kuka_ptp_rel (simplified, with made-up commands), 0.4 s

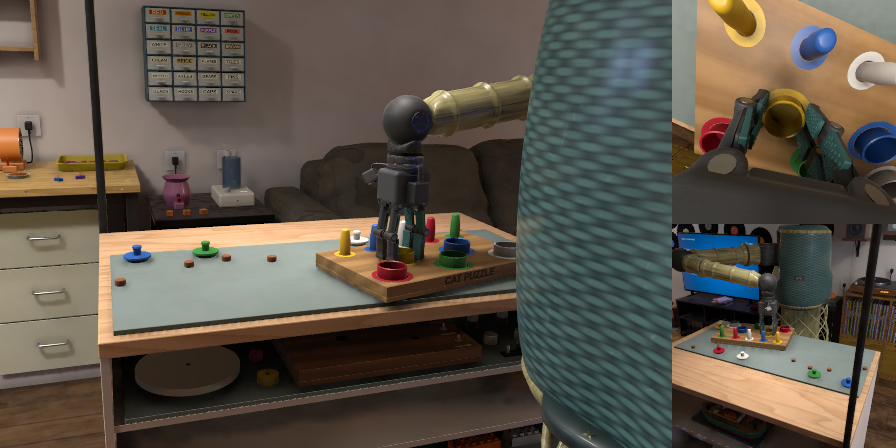R joints 91 47 79 127 85 81 -97, 568 -119 59, 0 1 -100, -6 -100 -1, 48. Torso joints 613. Camera -240 675 380, 76 -61 -24, -62 -79 2

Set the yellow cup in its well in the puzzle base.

PTP_REL {A1 -0.06, A2 0.12, A3 -0.04, A4 0.00, A5 -0.07, A6 -0.13, A7 -0.12}
GRIP(66.1)
